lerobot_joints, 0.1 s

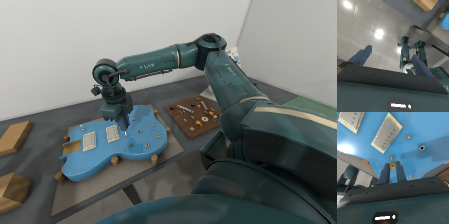R joints 110 40 -106 107 -76 83 -152, 435 -151 96, 0 0 -100, 59 -81 0, 18. L joints 19 137 7 107 142 -101 16, 280 369 339, 0 0 -100, 0 -100 0, 110. Torso joints 338. Base. Head -43 39. Camera 92 -58 419, 56 -53 -63, -69 -73 0
{"right_j1.pos": 110.5, "right_j2.pos": 39.6, "right_j3.pos": -106.4, "right_j4.pos": 106.9, "right_j5.pos": -75.9, "right_j6.pos": 82.7, "right_j7.pos": -151.9, "right_grip.pos": 16, "left_j1.pos": 18.8, "left_j2.pos": 136.8, "left_j3.pos": 6.8, "left_j4.pos": 106.6, "left_j5.pos": 141.9, "left_j6.pos": -100.5, "left_j7.pos": 16.4, "left_grip.pos": 100, "t1.pos": 337.9, "forward.pos": 0.0, "left.pos": 0.0, "turn_left.pos": 0.0, "pan.pos": -43.4, "tilt.pos": 39.1}

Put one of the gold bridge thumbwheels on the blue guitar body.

{"right_j1.pos": 109.0, "right_j2.pos": 38.0, "right_j3.pos": -106.0, "right_j4.pos": 106.2, "right_j5.pos": -76.9, "right_j6.pos": 81.7, "right_j7.pos": -155.9, "right_grip.pos": 0, "left_j1.pos": 18.8, "left_j2.pos": 136.7, "left_j3.pos": 6.8, "left_j4.pos": 106.6, "left_j5.pos": 141.9, "left_j6.pos": -100.5, "left_j7.pos": 16.4, "left_grip.pos": 100, "t1.pos": 337.9, "forward.pos": -0.2, "left.pos": 0.2, "turn_left.pos": 0.0, "pan.pos": -43.4, "tilt.pos": 39.1}
